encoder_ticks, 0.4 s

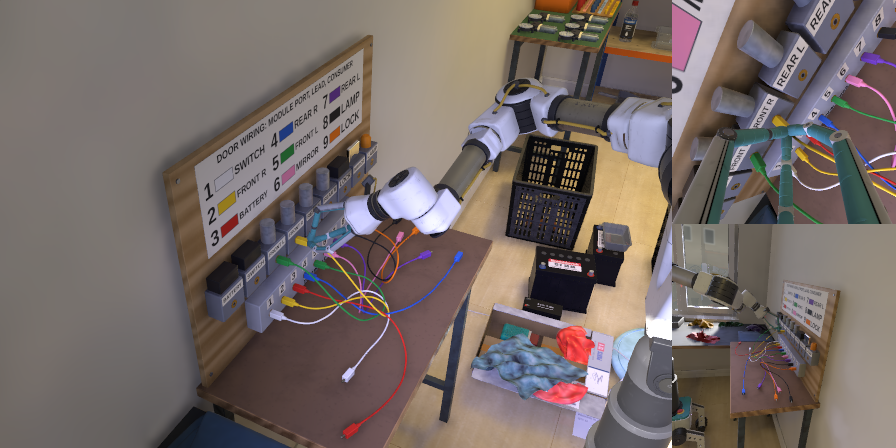R joints 78 39 -105 111 20 -73 -82, 710 -131 214, 76 -9 -65, -64 7 -76, 0, tips 0 1 196, 3 6 200, -4 6 199. Torso joints 434. Base. Camera 269 869 1025, 29 -76 -58, -93 -36 0
2941,2497,850,3307,2278,1218,1118,0,0,1,196,3,6,200,-4,6,199,434,0,0,2048

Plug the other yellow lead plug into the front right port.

2946,2493,848,3285,2281,1234,1114,78,0,36,178,-45,-25,165,43,-25,165,434,0,0,2048
